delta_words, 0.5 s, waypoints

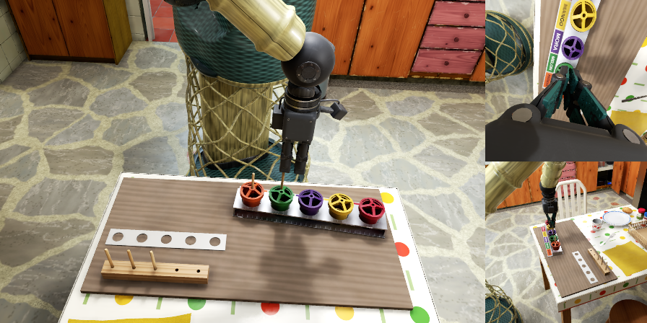R 112 536 571, 0 100 0, -16 0 -99, 4. Camera 1401, 1 68 73, 100 -2 0

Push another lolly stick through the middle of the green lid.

R right 1 down 5 near 1 close 4
